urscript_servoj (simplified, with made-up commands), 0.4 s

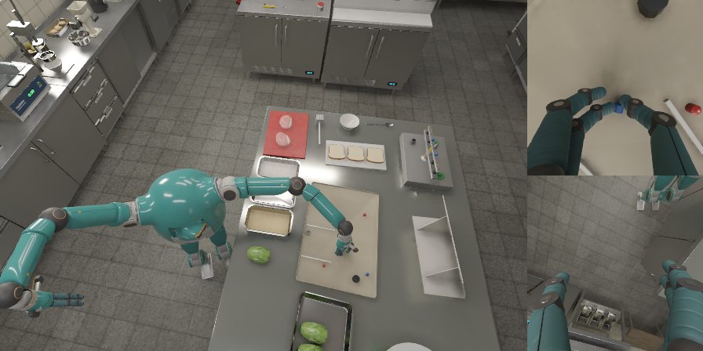R joints -3 147 14 63 -37 106 85, 385 -456 444, 0 0 -100, 0 100 0, 126, tips 0 -75 146, 12 74 147, -12 74 147. L joints 41 92 -50 55 -72 61 -98, 413 727 29, 22 8 -97, 33 -94 0, 11, tips 0 15 147, 12 -20 146, -12 -6 145. Torso joints 470. Base. Camera 750 228 1540, -52 13 -85, 29 96 -3
right: servoj([-0.0460, 2.5621, 0.2411, 1.0981, -0.6378, 1.8485, 1.4840])
right: rq_move(0)
right: set_thumb([0.000, -0.075, 0.146])
right: set_index([0.012, 0.074, 0.147])
right: set_middle([-0.012, 0.074, 0.147])
left: servoj([0.7187, 1.6124, -0.8643, 0.9657, -1.2602, 1.0714, -1.7155])
left: rq_move(233)
left: set_thumb([0.000, 0.015, 0.147])
left: set_index([0.012, -0.020, 0.146])
left: set_middle([-0.012, -0.006, 0.145])
set_torso([0.470])
set_base([0.000, 0.000, 0.0000])

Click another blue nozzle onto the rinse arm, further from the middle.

left: servoj([0.6811, 1.6529, -0.8588, 1.0334, -1.1791, 1.1618, -1.6984])
left: rq_move(235)
left: set_thumb([0.000, 0.013, 0.147])
left: set_middle([-0.012, -0.006, 0.146])
